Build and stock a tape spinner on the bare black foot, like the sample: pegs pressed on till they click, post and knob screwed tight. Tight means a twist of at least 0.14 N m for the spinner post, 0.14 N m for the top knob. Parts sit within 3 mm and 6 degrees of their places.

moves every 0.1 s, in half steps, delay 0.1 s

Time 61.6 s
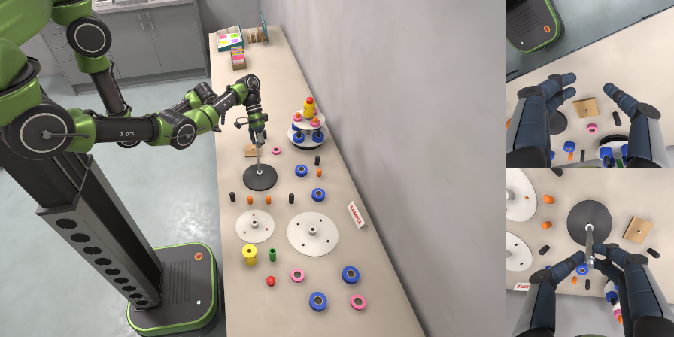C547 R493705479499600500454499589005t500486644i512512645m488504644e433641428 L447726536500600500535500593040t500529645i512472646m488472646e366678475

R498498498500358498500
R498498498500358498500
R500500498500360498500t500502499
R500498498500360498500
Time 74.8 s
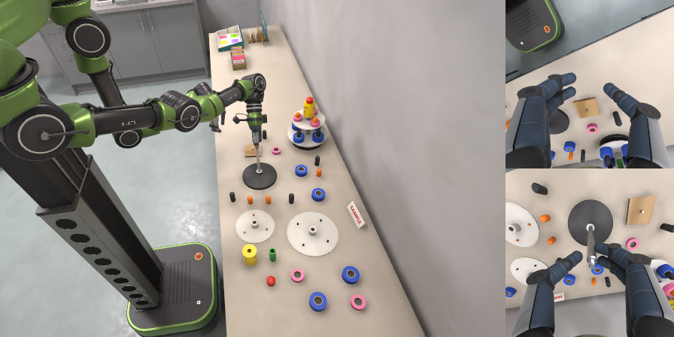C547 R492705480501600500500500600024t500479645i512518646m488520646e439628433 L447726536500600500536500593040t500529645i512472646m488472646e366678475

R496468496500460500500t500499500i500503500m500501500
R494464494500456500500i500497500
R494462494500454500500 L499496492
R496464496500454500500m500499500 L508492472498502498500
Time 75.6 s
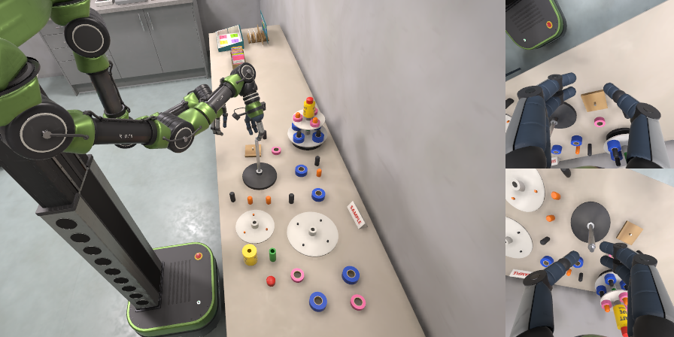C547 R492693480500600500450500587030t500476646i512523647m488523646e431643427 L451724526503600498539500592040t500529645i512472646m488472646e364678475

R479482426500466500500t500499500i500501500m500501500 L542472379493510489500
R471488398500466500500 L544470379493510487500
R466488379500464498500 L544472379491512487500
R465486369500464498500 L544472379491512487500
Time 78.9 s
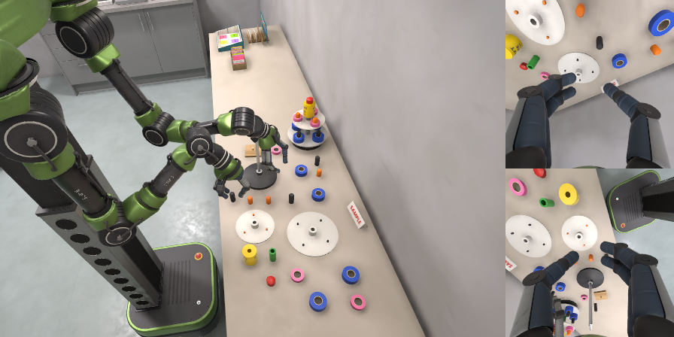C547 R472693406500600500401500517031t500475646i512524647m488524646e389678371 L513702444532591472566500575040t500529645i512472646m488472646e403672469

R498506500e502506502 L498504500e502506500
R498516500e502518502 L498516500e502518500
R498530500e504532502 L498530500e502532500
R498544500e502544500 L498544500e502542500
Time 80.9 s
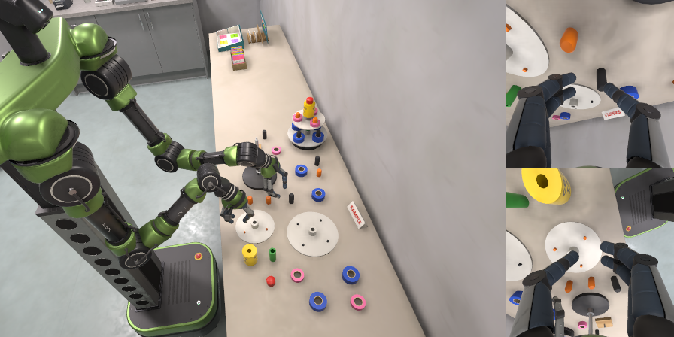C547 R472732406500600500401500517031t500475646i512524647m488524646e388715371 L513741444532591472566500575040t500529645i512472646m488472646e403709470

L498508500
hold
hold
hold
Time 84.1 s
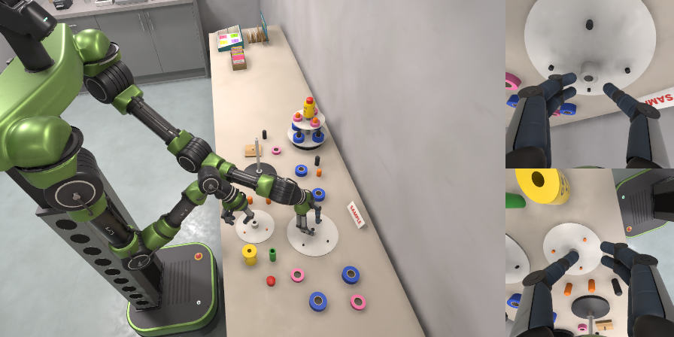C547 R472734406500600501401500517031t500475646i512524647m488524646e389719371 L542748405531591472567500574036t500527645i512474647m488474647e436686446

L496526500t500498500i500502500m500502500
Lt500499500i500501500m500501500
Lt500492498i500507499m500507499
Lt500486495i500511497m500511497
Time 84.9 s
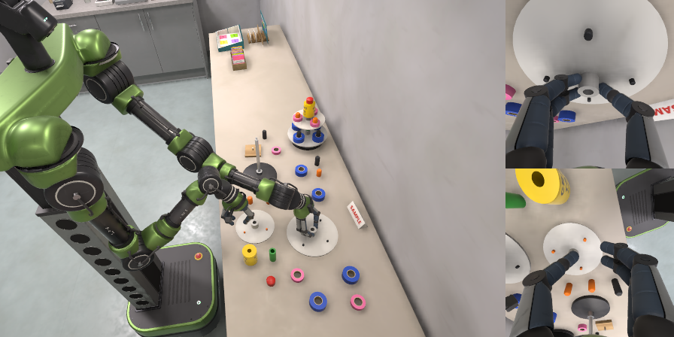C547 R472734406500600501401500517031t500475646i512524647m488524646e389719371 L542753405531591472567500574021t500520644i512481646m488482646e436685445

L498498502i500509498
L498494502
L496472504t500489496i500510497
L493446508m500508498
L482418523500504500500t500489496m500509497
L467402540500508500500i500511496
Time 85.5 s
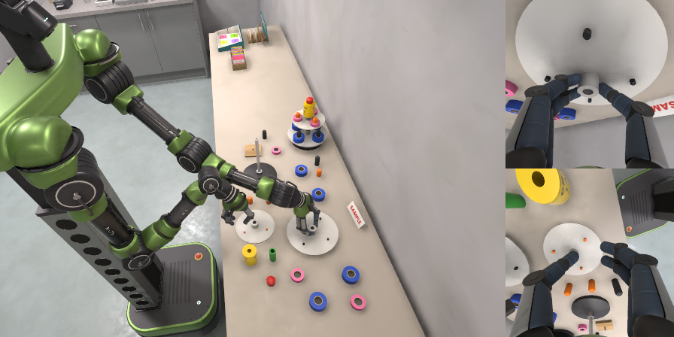C547 R473734406500600501401500517031t500475646i512524647m488524646e389719371 L541749405531591472567500574021t500519644i512480646m488482646e435686446

L452400559498512500500t500487496i500512496m500510497
L443404570498514500500i500513496
L441410578500516500500
L439412580500516502500m500511496
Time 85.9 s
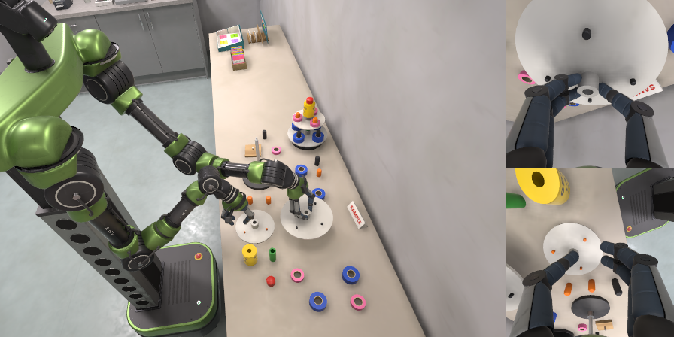C547 R472734406500600501401500517031t500475646i512524647m488524646e389719371 L534732414530591470571500570020t500519644i512480646m488482646e427696453

L439414580500516502500
L439414578500516502500
L439414578500516500500
L439414578500516500500
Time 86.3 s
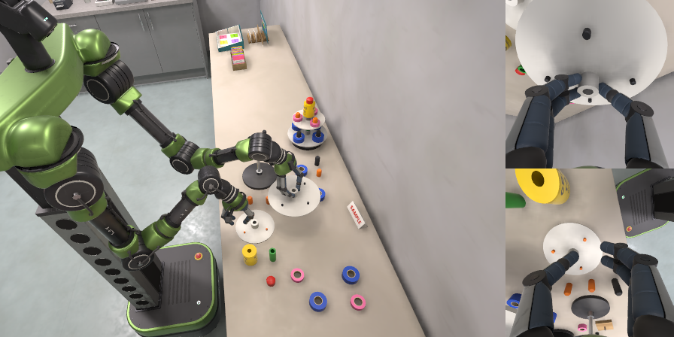C547 R472734406500600501401500517031t500475646i512524647m488524646e389719371 L524717428526591467578501563020t500519644i512481646m488482646e421703461

L439412578500516502500
L439414578500516502500
L441414580500516502500
L440420582500518502500
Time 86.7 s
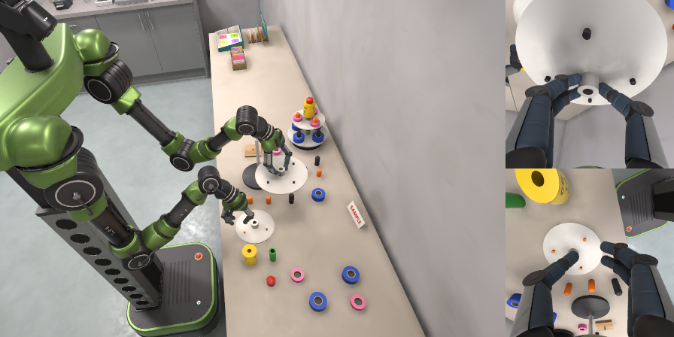C547 R472734406500600501401500517031t500475646i512524647m488524646e389719371 L513702442523591464583501555020t500519644i512481646m488482646e420705467

L440430590500518502500
L441446600500520502500
L444466611500520502500
L448486615500520502500
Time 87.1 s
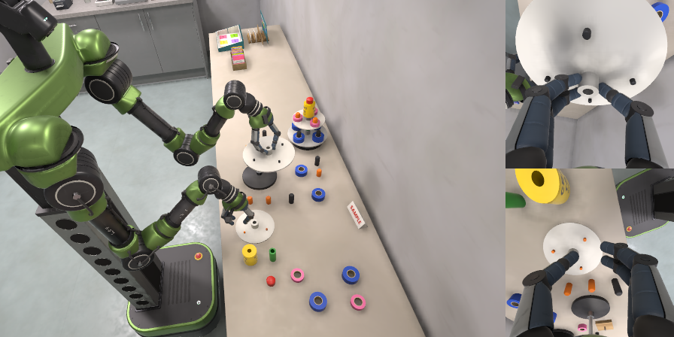C547 R472734406500600501401500517031t500475646i512524647m488524646e389719371 L502689457518591462589501545020t500519644i512481646m488482646e421705475

L455500607500518500500
L464508594498516500500
L474512566500512500500
L483512543500508502500
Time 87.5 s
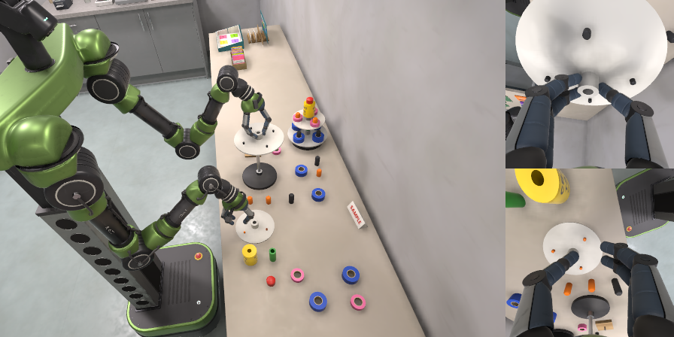C547 R472734406500600500401500517031t500475646i512524647m488524646e389719371 L494689476513591460594502535020t500519644i512481646m488482646e418706485

L491510519
hold
L496500500
hold
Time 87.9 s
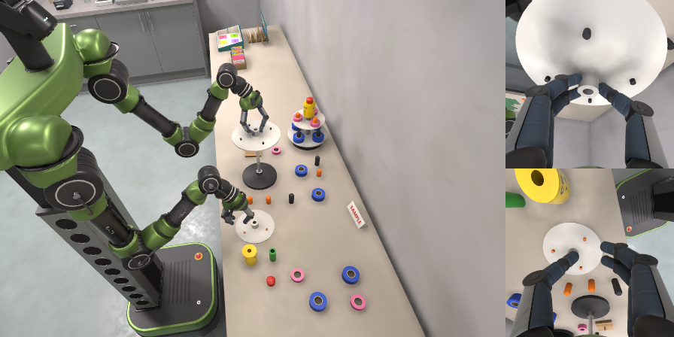C547 R472734406500600500401500517031t500475646i512524647m488524646e389719371 L492691482511591459595503531020t500519644i512481646m488482646e417707488

hold
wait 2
L498498496
hold
hold
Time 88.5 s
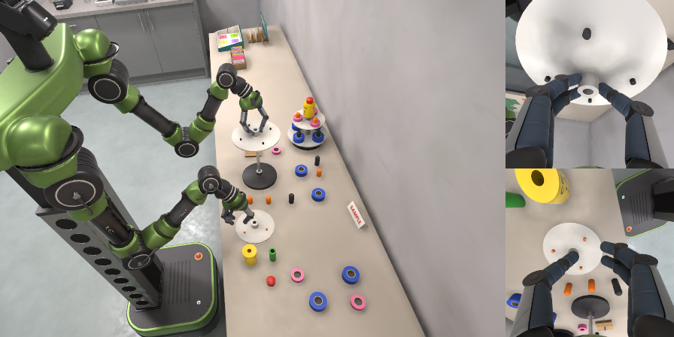C547 R472734406500600500401500517031t500475646i512524647m488524646e389719371 L492691482511591459595503532020t500519644i512481646m488482646e417707488

hold
L498506498504502500500
L500514496506502500500
L500524494
L500528496
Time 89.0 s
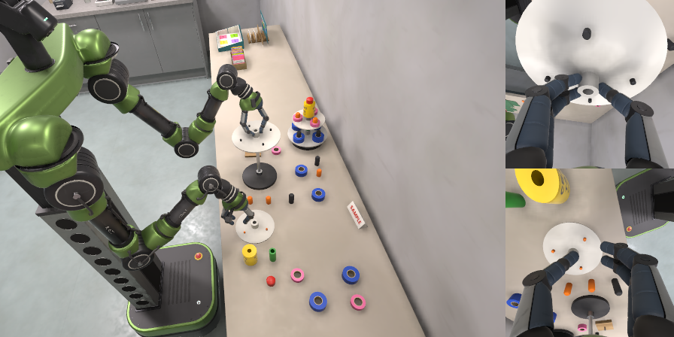C547 R472734406500600500401500517031t500475646i512524647m488524646e389719371 L492692482510591461595503531020t500519644i512481646m488482646e416708487

L498530498
L496528500
L496518500
hold
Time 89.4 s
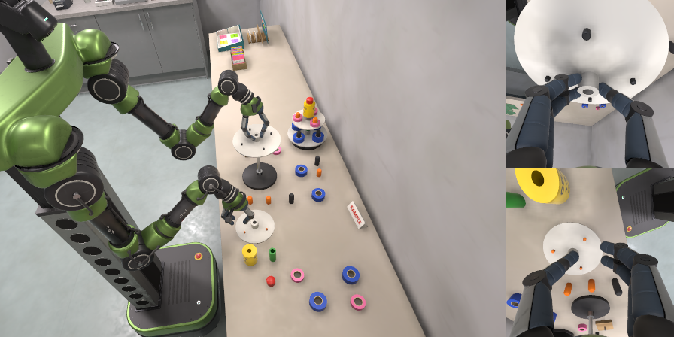C547 R472734406500600500401500517031t500475646i512524647m488524646e389719371 L492698481510592461595502531020t500519644i512481646m488482646e412710486

hold
hold
L498520500i500514495m500510497
L498546500
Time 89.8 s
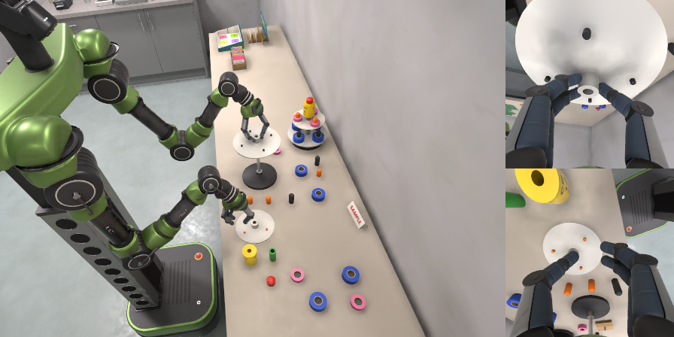C547 R472734406500600500401500517031t500475646i512524647m488524646e389719371 L492699481510592461595502531020t500519644i512481646m488482646e411710486

L498574500
L498590498
L498600498
L498604498
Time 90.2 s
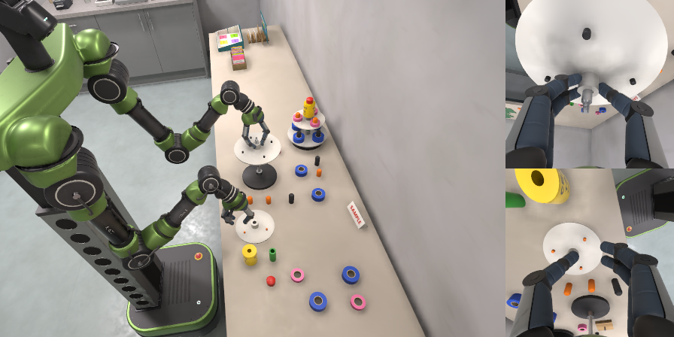C547 R472734406500600500401500517031t500475646i512524647m488524646e389719371 L492710481510592461595503531020t500519644i512481646m488482646e404713485

L498604500
L498604500
L498596500
L498582498
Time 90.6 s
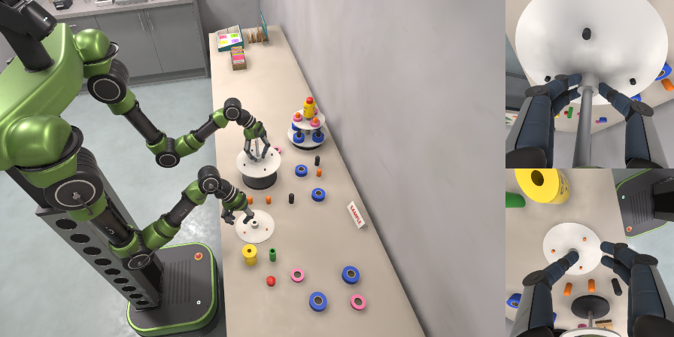C547 R472734406500600500401500517031t500475646i512524647m488524646e389719371 L492729481510592461595503531020t500519644i512481646m488482646e394716483

L498562498
L498542498
L498522500
hold
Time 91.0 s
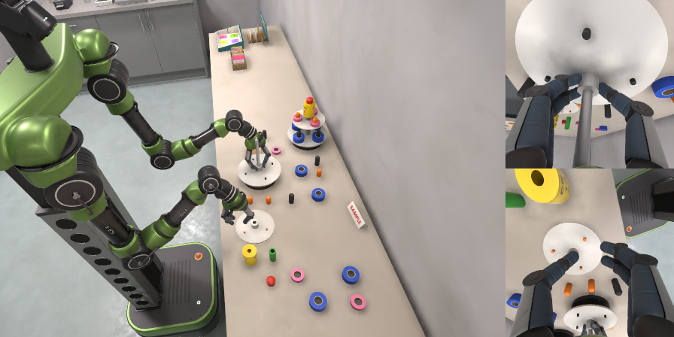C547 R472734406500600500401500517031t500475646i512524647m488524646e389719371 L492742481510592461595502531020t500519644i512481646m488482646e389717482

hold
R493498522 L498498500502500500500t500491497i500511496m500508497
R487494547500498500500 Lt500497499i500504499m500503499
R481492579 Lt500501500i500499500m500499500
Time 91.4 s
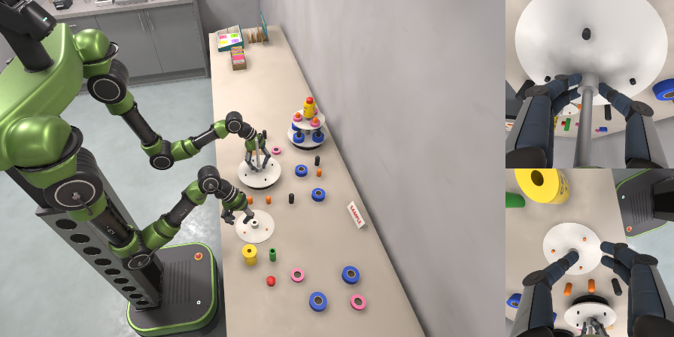C547 R472734407500600500401500517031t500475646i512524647m488524646e389719371 L492743481510592462595502531020t500519644i512481646m488482646e389718482

R477490599500496500500 L498496500t500502500i500498500m500498500
R475488611 L498478502t500503500i500497500m500497500
R472488614500496500500 L495456508t500504500i500496500m500496500
R472492616500496500500 L488446531t500511500i500490500m500489500
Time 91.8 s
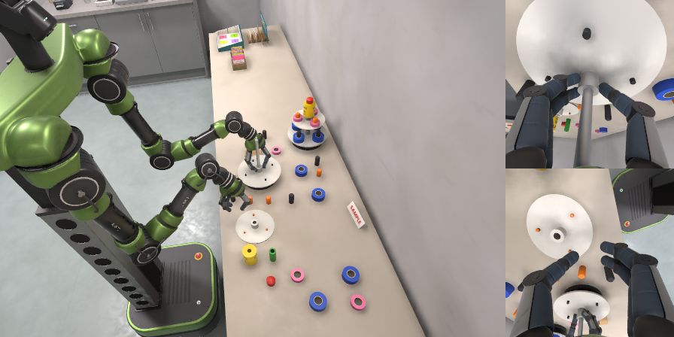C547 R469733423500600500401500515031t500475646i512524647m488524646e394719376 L492742481510592462595502531025t500522645i512478647m488480646e389718482

R473500610500496502500 L480452557500498500500i500491500
R476514595500496502500 L482466583504492502500t500507501m500492500
R481530571 L493476600508484507500
R489536541 L507484611515476509500
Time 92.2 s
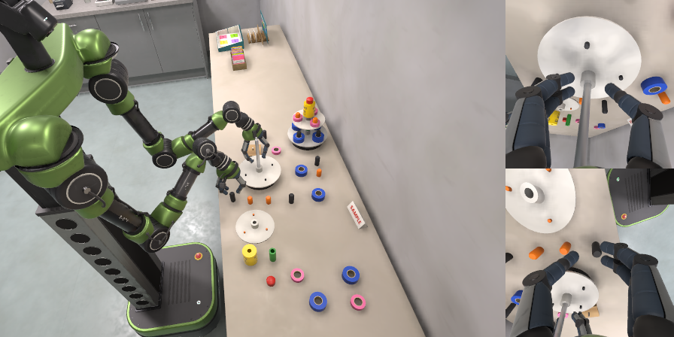C547 R464733443500600499401500513031t500475646i512524647m488524646e399717386 L490734490511592463595502533045t500532645i512469647m488470646e391717484

R495534518 L516488613519470511500t500496500i500504500m500504500
R498520504 L520490616521466513500t500495500i500505500
L522490616521464513500t500495500i500505500m500505500
L522492616521464513500t500495500i500505500m500505500
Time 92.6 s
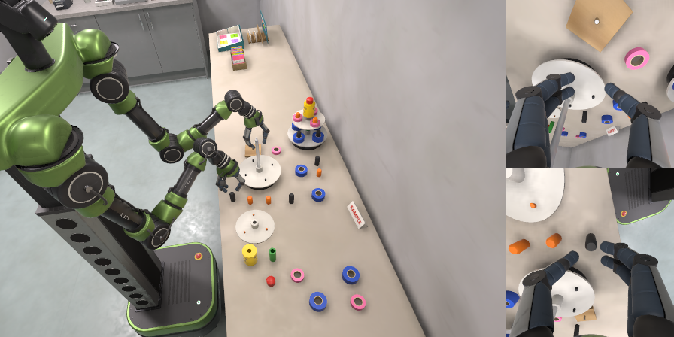C547 R463739449499600499401500512031t500475646i512524647m488524646e399717387 L492732511510596474587504548042t500530646i512471647m488471646e398715489

R498500498 L524492616523464514500t500499500i500501500m500501500
L524494616523464514500t500495498i500504499m500503499
L523498610523466512500t500498500i500502500m500502500
L518516589519470509500t500495498i500504499m500504499
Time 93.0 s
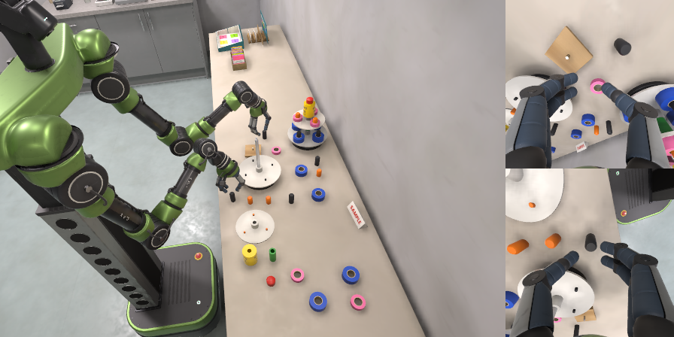C547 R463739449499600499401500512031t500475646i512524647m488524646e399717387 L497731533506599488574504567034t500526645i512475646m488475646e408710495

L512532565517474509500t500490497i500508498m500508498
L508540537512482507500t500501501i500500501m500500501
L503536514508490503500i500498501
L500522502504496500500i500496501
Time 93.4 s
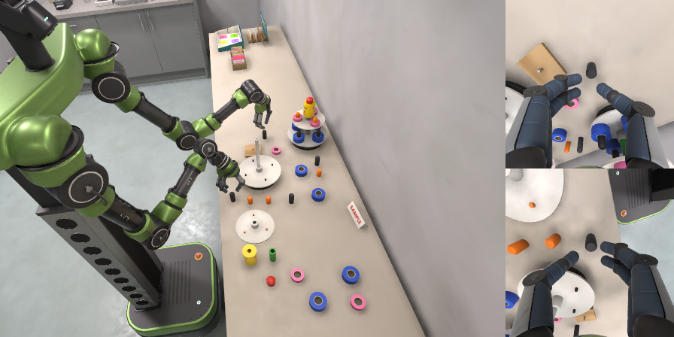C547 R463739449499600499401500512031t500475646i512524647m488524646e398717387 L500736547500600498562501579021t500519643i512480645m488480645e414707499

hold
hold
hold
hold
hold
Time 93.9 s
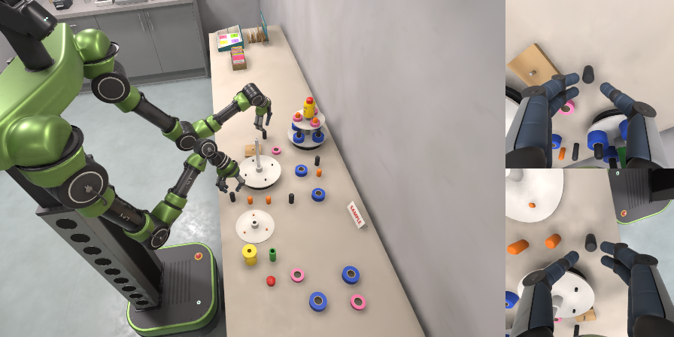C547 R463739449499600499401499512031t500475646i512524647m488524646e399717387 L500739548500600500560500580030t500524646i512477646m488477647e414707498

hold
R498498496
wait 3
R498520498500498498500
R498542498
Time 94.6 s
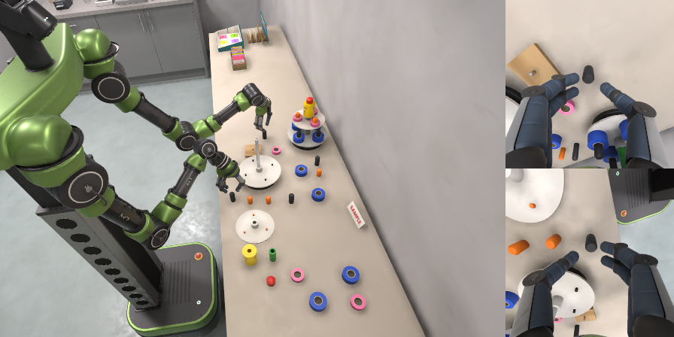C547 R463739448499600499401499512031t500475646i512524647m488524646e398717387 L500739547500600500560500580030t500524646i512477646m488477647e414707498

R498562498
R496566496t500504500i500496500m500496500
R496556496t500511500i500489500m500489500
R496540496t500510497i500492498m500493498
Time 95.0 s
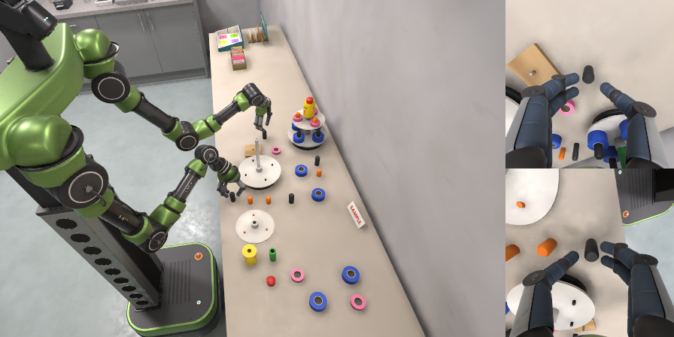C547 R463748448500600499401500511030t500476646i512523647m488523646e396717384 L500739547500600500560500580030t500524646i512477646m488477647e414707498

R498522498t500502500i500497500m500498500
Rt500502500i500498500m500498500
R498502498502500500500t500517493i500486495m500486495
Rt500531482i500475488m500475489
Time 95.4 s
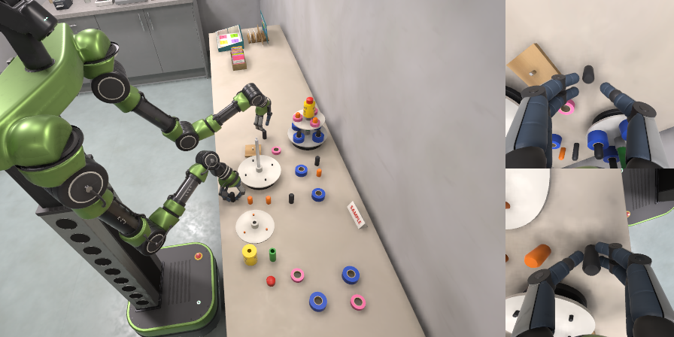C547 R463754448500600499401500511017t500483645i512516646m488517646e395718383 L500739547500600500560500580030t500524646i512477646m488477647e414707498

Rt500535476i500471484m500470485
Rt500533478m500470484
Rt500531480i500471484
Rm500469484
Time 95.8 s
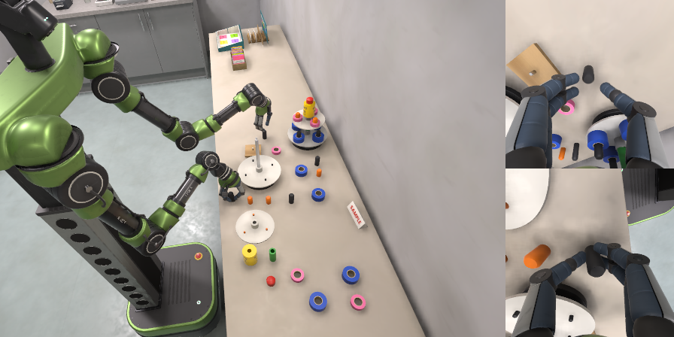C547 R463754448500600500401500511009t500488642i512514646m488516646e395718382 L500739547500600500560500580030t500524646i512477646m488477647e414707498

hold
R500494500
R502472500
R508448503500498500500
R529430512502494500500
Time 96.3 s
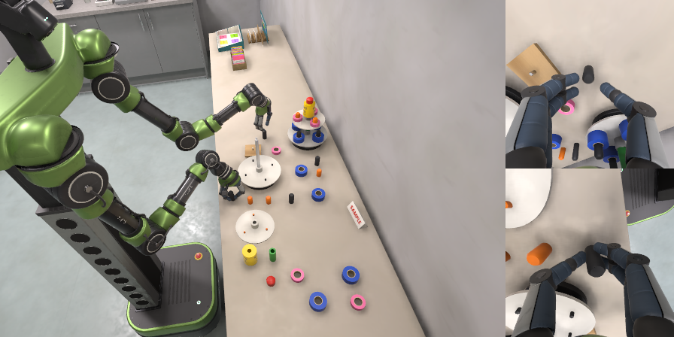C547 R463751448500600500401500511010t500488642i512514646m488516646e396718383 L500739547500600500560500580030t500524646i512477646m488477647e414707498

R553426524502488502500
R582434536504484504500
R597444545504480506500
R607450549504478506500
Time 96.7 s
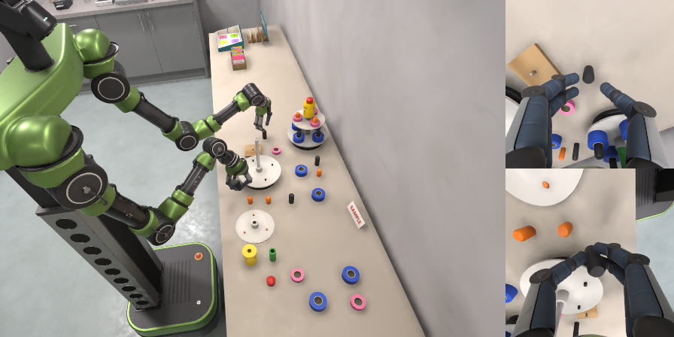C547 R474739453498600501400498504010t500488642i512514646m488516646e403715390 L500739547500600500560500580030t500524646i512477646m488477647e414707498

R607454549506478504500t500530481m500469483
R599462545506480504500 L498496496
R586472538506482504500
R560490526504486502500
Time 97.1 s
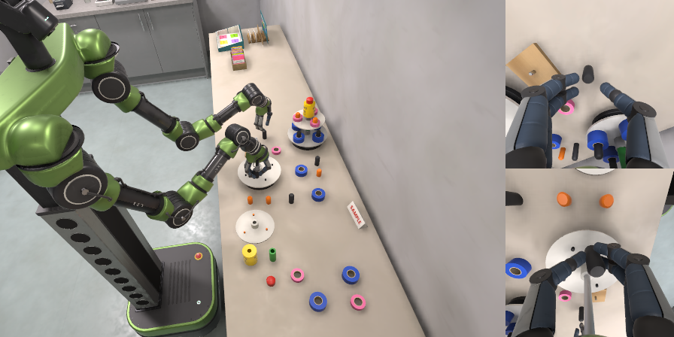C547 R493732462494600503401494490010t500488642i512514646m488516646e418707402 L500739547500600500560500580030t500524646i512477646m488477647e413707498

R537504515502490500500
R516510505
hold
hold
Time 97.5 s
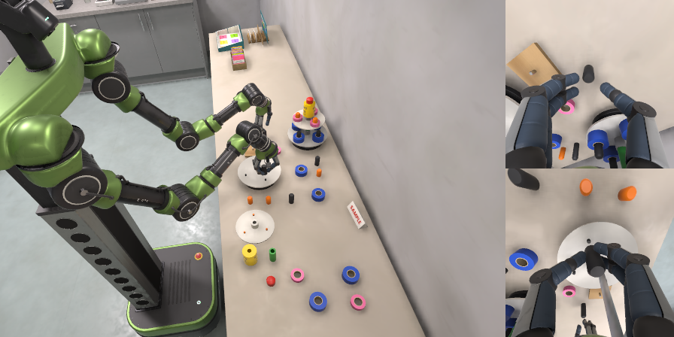C547 R500732465492600504401493485010t500488642i512514646m488516646e425702405 L500739547500600500560500580030t500524646i512477646m488477647e413707498

R498498498502500500500
R498498498t500530483i500470484m500468483
hold
hold
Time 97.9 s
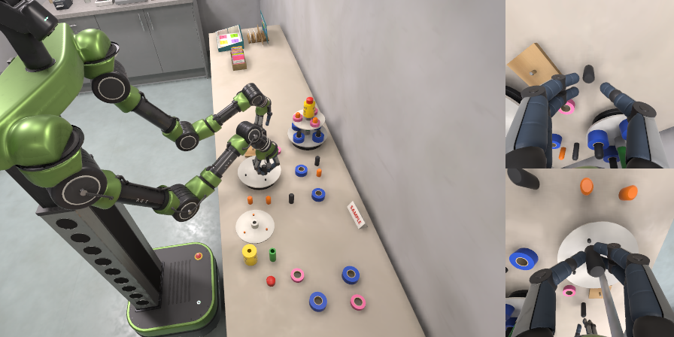C547 R500732466492600504401493484010t500488643i512514646m488515646e425702405 L500739547500600500560500580030t500524646i512477646m488477647e413707498

R500512496500502506500
R502526496499502512500
R502538496499500512500
R502542498501500508500
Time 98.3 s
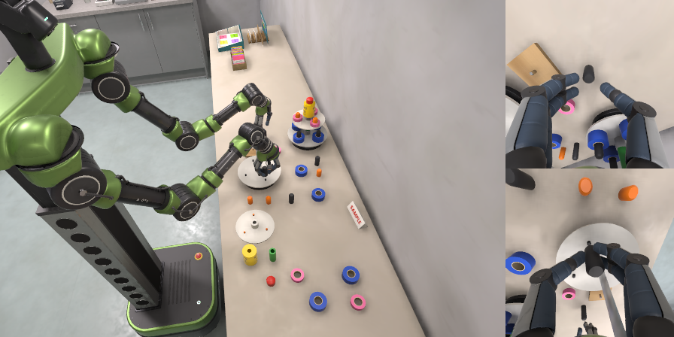C547 R500735465488599504402489485010t500487643i512513646m488515646e426702405 L500739547500600500560500580030t500524646i512477646m488477647e413707498

R500542500
R498542500
R496538500500500500500
R496534498
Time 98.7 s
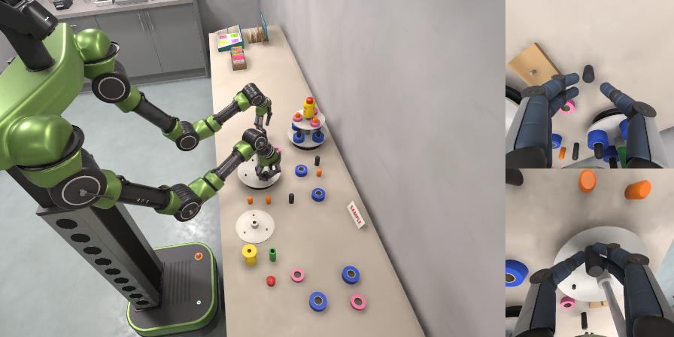C547 R500743466486599505402486485010t500487643i512513645m488515646e427702405 L500739547500600500560500580030t500524646i512477646m488477647e413707498

R496528498
hold
Rt500532479i500472485m500471485
hold
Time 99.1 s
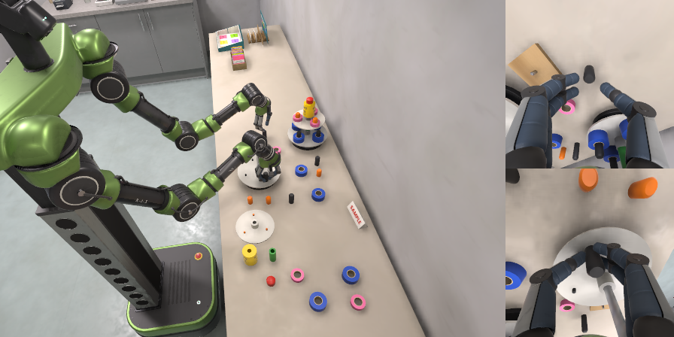C547 R500745466486599505402487485009t500488643i512513645m488515646e427702405 L500739547500600500560500580030t500524646i512477646m488477647e414707498

hold
R496506496 L500520500
R496498496t500524486i500478490m500477490 L500542500
R496496496t500509496i500492497m500492497 L500564500
